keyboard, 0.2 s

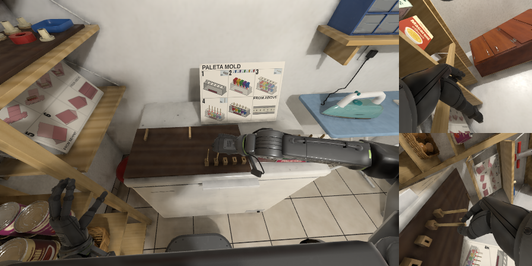R 75 462 299, -7 88 47, -99 -13 10, 3, tips 13 28 104, 13 50 105, 6 37 62, -8 34 55, -18 33 50. L -280 372 121, 10 -6 99, 30 95 2, 81, tips 13 10 103, 18 -89 104, 3 -90 105, -11 -90 102, -24 -88 86. Base. Head -3 50. Camera 586, 0 77 64, 100 0 0

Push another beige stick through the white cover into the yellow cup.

R> f1 x3 thumb 0 2 0 index 0 -3 0
